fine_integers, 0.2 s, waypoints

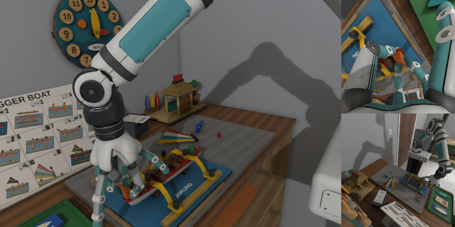R 493 350 96, 0 -11 -99, 100 0 0, 24, tips 0 -21 145, 97 -31 141, 10 16 145, -11 16 145, -96 -31 141. Base. Camera 119 588 432, 64 -69 -35, -75 -66 -6
49286,34967,9609,21677,21672,-1203,2387,0,-2111,14498,9662,-3145,14088,1042,1595,14503,-1116,1616,14547,-9623,-3117,14139,0,0,0

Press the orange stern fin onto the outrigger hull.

49359,34819,10235,21675,21672,-1211,3314,0,-2372,14676,11046,-3591,13087,1437,1943,14651,-1464,2014,14649,-10810,-3513,13343,-4,-5,-1
